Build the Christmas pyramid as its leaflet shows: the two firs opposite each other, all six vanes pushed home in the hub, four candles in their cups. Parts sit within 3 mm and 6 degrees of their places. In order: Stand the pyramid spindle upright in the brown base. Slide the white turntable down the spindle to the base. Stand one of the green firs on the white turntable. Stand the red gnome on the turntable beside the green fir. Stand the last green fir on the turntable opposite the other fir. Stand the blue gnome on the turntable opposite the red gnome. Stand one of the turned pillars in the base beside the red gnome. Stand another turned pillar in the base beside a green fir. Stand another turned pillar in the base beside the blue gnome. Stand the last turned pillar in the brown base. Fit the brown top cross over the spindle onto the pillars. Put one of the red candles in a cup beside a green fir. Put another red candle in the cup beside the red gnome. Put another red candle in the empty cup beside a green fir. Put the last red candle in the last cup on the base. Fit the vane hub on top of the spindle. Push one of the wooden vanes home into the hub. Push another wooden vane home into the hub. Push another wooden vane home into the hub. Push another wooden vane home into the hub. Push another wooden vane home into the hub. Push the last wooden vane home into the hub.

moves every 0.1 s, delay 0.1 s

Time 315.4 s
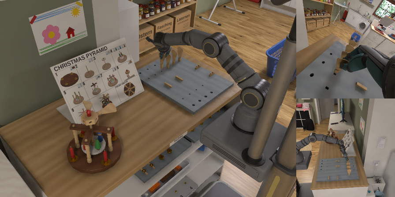C539 R525715606477594524572500570000t512532605i520541605m506543605e573649522

R496475476493491516500
R493475460490488522500t504518493i498496498
R489479446489486526500
R486485437488486528500
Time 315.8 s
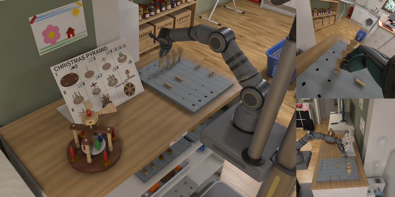C539 R524709600463591516565513575000t512532605i520541605m506543605e580640519

R483491432488488528500
R481495430488490528500
R480496430488492528500
R478497431488494527500
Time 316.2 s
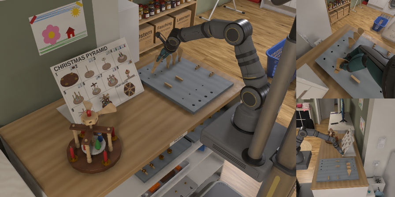C539 R518705580436577499547539579000t512532605i519541605m506543605e592628511

R476496432488497527500
R475494432488499526500
R473492432488501526500
R472490433488502526500
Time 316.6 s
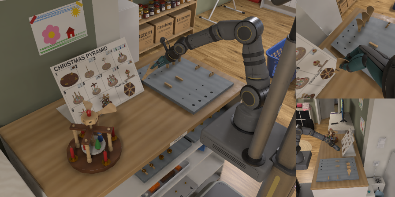C539 R510703558417555488529560575000t512532605i519541605m506543605e598623504

R471488434488504526500
R471487434488506525500
R470486434488507524500
R469486433488508524500
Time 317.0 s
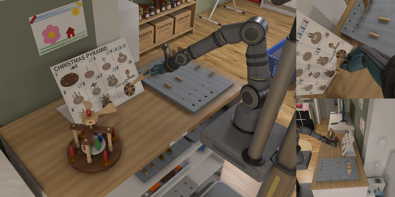C539 R501698537405528486513574566000t512532605i519541605m506543605e601621499

R470485433488509523500e487501483
R471485433488510523500e484502485
R473485432488511522500
R475486431488512521500
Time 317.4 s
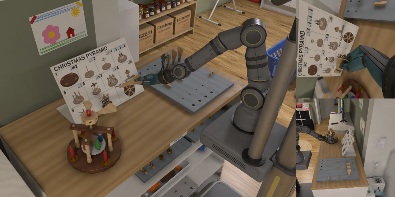C539 R491693516400502493498583556000t512532605i519541605m506543605e597621493

R477487430489513519500
R480490428489513517500
R485493426490514515500
R491497425490515512500
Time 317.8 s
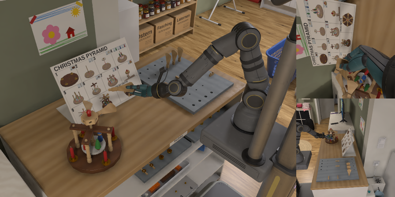C539 R483688495402481507486588546000t512532605i519541605m506543605e589624490

R498502425491516508500
R504507425492516505500
R509512426494517500500
R510516428495517496500
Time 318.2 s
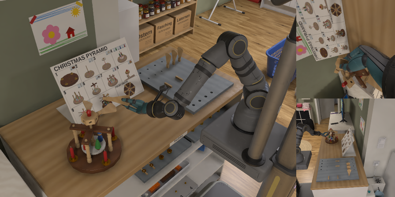C539 R480687472407472525483590540000t513532605i519541605m506543605e577630484

R505518438495519492500
R498518451496518489500
R489514471497514490500
R484508487498508493500
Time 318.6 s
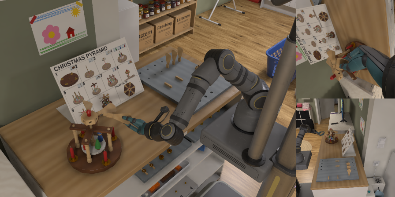C539 R482693452413479544496593537000t513532605i519541605m506543605e566641473

R486503498
Rt504518493i499496498
hold
R499499502500500500500
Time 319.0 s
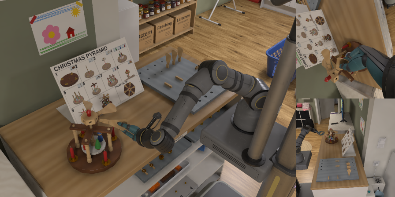C539 R478695449415485551505593536000t513532605i519541605m506543605e562648469

hold
hold
R500498501
R499497501499501499500
R498496501499501498500
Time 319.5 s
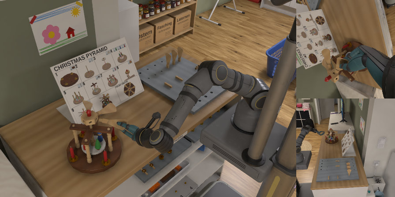C539 R478695449415485551505593536000t513532605i519542605m506543605e562648469

R497497501499502498500
R495497502
R493498503499501499500
R492499504
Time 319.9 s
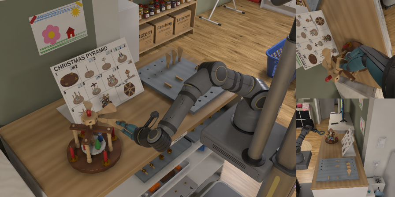C539 R476694449416487552507593535000t513532605i519542605m506543605e561649469

R492499504
R494499503
hold
hold
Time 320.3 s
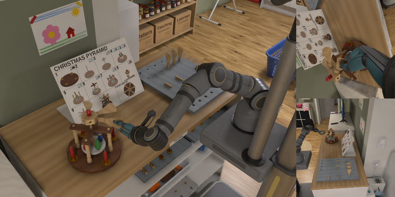C539 R474694450416488553508594534000t513532605i519542605m506543605e560650469

Rt504519493i500497499
hold
hold
hold
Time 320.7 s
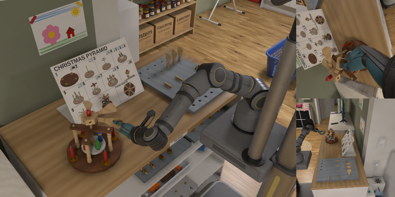C539 R474694450416488552508594534000t513533605i521542606m506544605e560650468

hold
hold
R500499502
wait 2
R499499501501500499500
R497499501501501499500
R494500502
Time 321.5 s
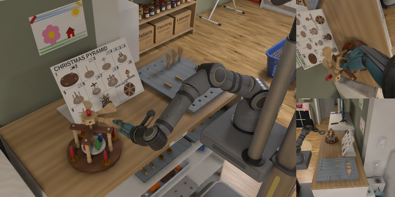C539 R474694450416488552508593535000t514534605i521543606m506544605e560650469

R492500504501500499500
R494499506501497500500
R497499508501494500500
R501499511500490500500
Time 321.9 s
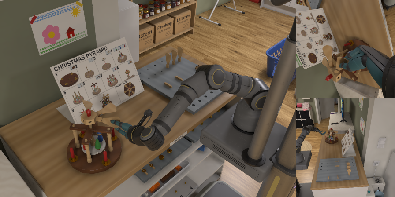C539 R471694451415488552509593536000t514534605i521543606m506544605e559652468

R503499514500486500500i498495498
R503499518500483500500
R503499520500480500500
R503499521499479500500
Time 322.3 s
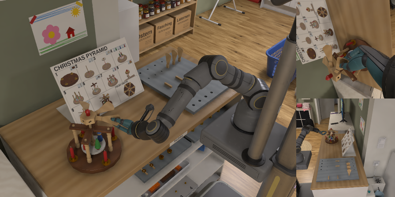C539 R472694455409488539503593537000t513533605i520543606m506544605e562645474

R502500521499479500500
R501500521500479500500
R499500521500479499500
R498500521500478499500
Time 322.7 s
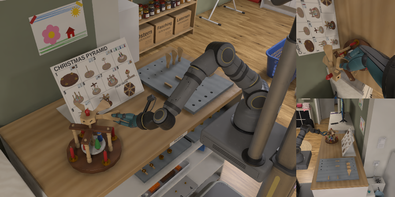C539 R472694460402487517494593536000t513533605i520543606m506544605e569637483

R497499521500478499500
R497499521500478500500
R496500520500479500500
R494500520500479500500
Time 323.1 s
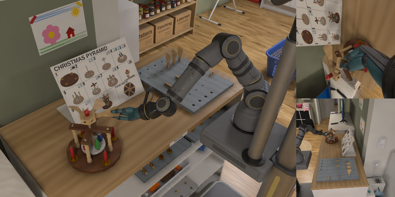C539 R470694465401488494486593534000t513533605i520543606m506544605e575632489

R493500519500479500500
R492500519500479499500
R492501518500480499500
R493500516500482500500
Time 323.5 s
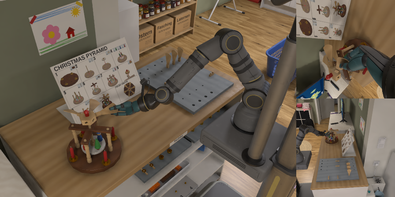C539 R468694470405488473479593530000t513533605i520543606m506544605e578631496

R493499514500484500500
R494499511500487500500
R495499509500490500500
hold
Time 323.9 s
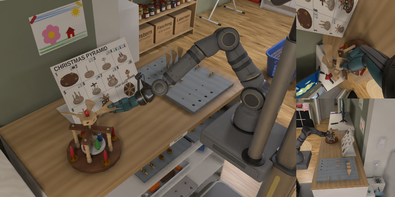C539 R466694473410489457475593527000t513533605i520543606m506544605e578634506

hold
hold
hold
hold
Rt502509496i499498499m499496498
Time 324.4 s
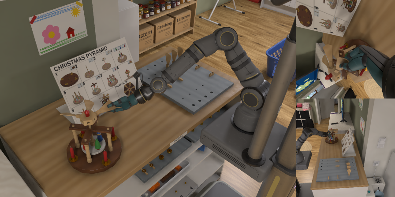C539 R465694474412488454474593526000t513533605i520543606m506544605e578636510

R500500501t500499500i500501500m500499500
R500501502m500501500
R500502502t500499500i500502501m500502500
R500503502t500499500i501505502m500503500
R501503503t501499500m500504500
R508503509t500493499i500510500m500508500
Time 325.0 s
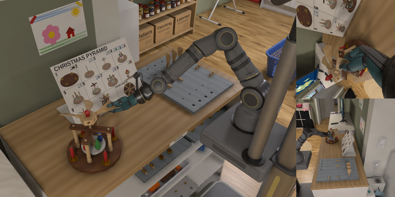C539 R465695474412488454474593526002t513530605i520544606m506546605e578636510

R518503517t500488500i500513500m500512500
R529503529502500498500t499490499i500512499
R537503540504501495500i500508499m499507500
R539503551508502490500
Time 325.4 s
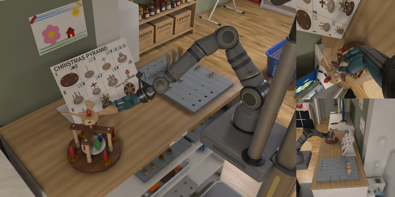C539 R469696478412489454475593526022t513521605i520556606m506557605e581636514

R537503561511502485500
R532503568514503481500
R527502572515503479500t500503500i500497500m500497500
R524501574516504479500t500502500i500498500m500499500
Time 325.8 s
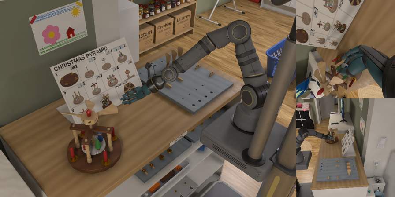C539 R480698495411505455487593536027t512519604i520559605m505559605e592630514

R522500575516504479500t501507499i499496499m500497499
R521500576515505479500t500503500i500497500m500497500e499496487
R521501576515505479500t500503500i500497500m500498500e495500496
R522502576515505479500t500499501i500499501e492504502
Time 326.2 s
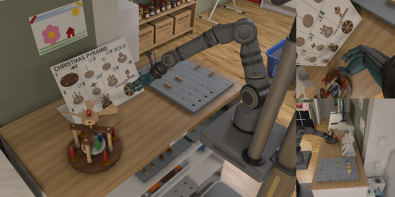C539 R487699518413531462509586550020t513524604i520556605m505557605e595625506

R523503575516505478500t500501500i500499500m500499500e489506505
R525504574516506478500t501507499i499496499m500496499e488508508
R527504572515506479500t500501500i500500499m500499500
R529505571515506479500t500499500i500501500
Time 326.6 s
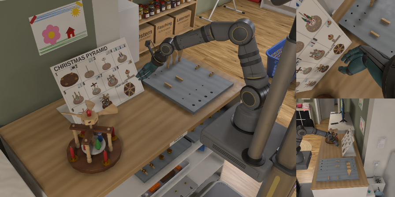C539 R495701541421555473530573562016t513525604i520554605m505555605e592627508

R531504571514506480500
R532503569514506480500
R534502568514507481500
R535501567513506482500
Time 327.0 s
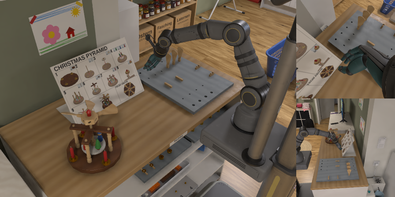C539 R504703563434574487547554569017t513524604i520554605m505554605e588630511

R537499567513506483500
R538498567512506484500
R538497566512506484500
R539498566512505485500
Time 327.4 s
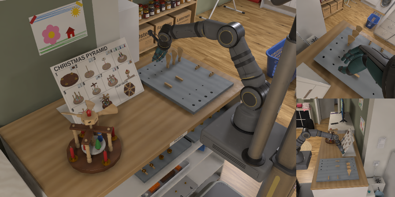C539 R516704584449586501560535572018t513524604i520555605m505554605e585634516

R538500565512505485500
R536505560511505485500
R531511552511505486500
R523516538509504488500
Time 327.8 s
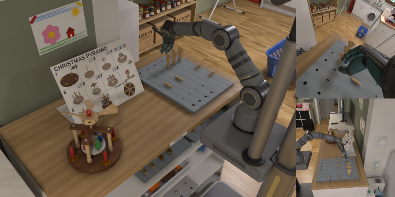C539 R528704604464592514568516571018t513524604i520555605m505554605e582641522

R514518524508503491500
R507514512e495512506
R503508505503501497500e498506504
hold
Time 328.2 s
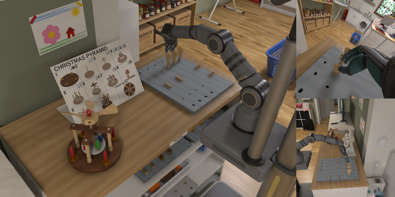C539 R534709614475594523572502570018t513524604i520555605m505554605e579648526

R501501501
hold
hold
hold
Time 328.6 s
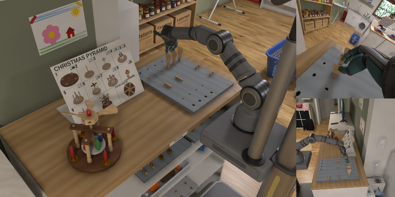C539 R534710615476594524572500569018t513524604i520555605m505554605e579648526

hold
hold
R500500499
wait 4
R501512500
R501523501
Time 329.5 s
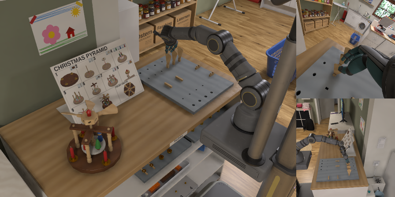C539 R534710615476594524572500569018t513524604i520555605m505554605e579648526

R501531501
R501531501
R501522500
R500513500
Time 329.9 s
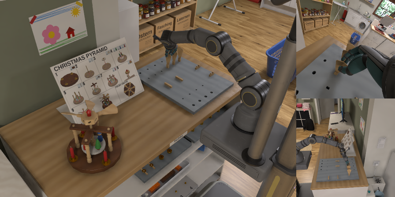C539 R534717615477594524572500569018t513524604i520555605m505554605e577650527

hold
Rt500502500i500497500m500498500
Rt500504500i500495500m500495500
Ri500495500
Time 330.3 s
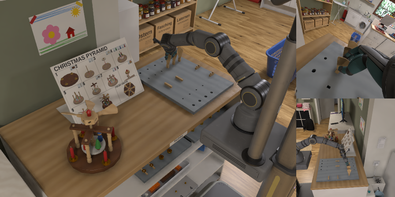C539 R534721615476594524572500569017t513524604i520554605m505554605e577652527

Rt500503500i500495500m500495500
Rt500503500i500495500m500495500
Rt500503500i500495500m500495500
Rt500503500i500494500m500495500
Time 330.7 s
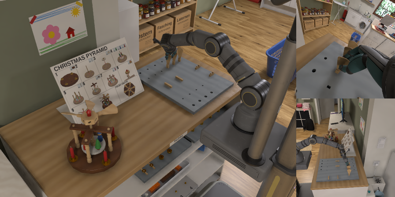C539 R534721615476594524572500569007t513528604i520548606m505548605e577652527

Rt500503501i500495500m500495500
Rt500503500
Rt500501499m500499499
Rt500507497i499496498m500498498
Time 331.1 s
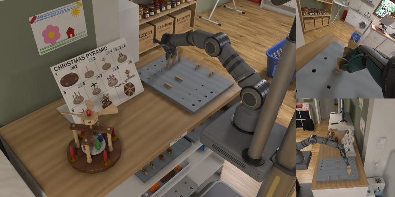C539 R534721615476594524572500569000t513530605i520543606m505543606e577652527

Rt501513495i498493497m500495497
Rt501515495m499494497
Rt502514495m499494497
R501498500i498493498
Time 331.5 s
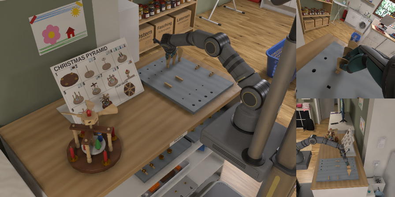C539 R534721615476594524572500569000t513532604i520542605m506543605e577652527

R501493500
R501487500
R500483500
R500481500
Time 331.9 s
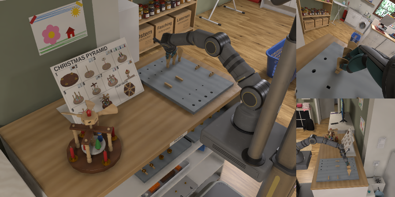C539 R534719615476594524572500569000t513532604i521542605m505543605e577651527

R500486500
hold
R501496500
hold
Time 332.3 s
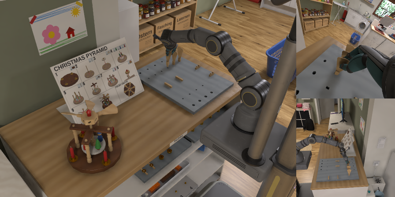C539 R534715615476594524572500569000t513532604i521542605m505543605e578649527

R501499500
hold
R500498500500499501500
R500491497499497505500
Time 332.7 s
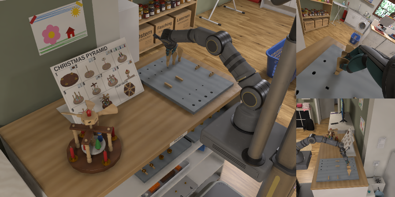C539 R534715615476594524572500569000t513532604i521542605m505543605e578649526

R499482491499494511500
R495478478497491520500
R491479462496488527500
R485485447495486533500
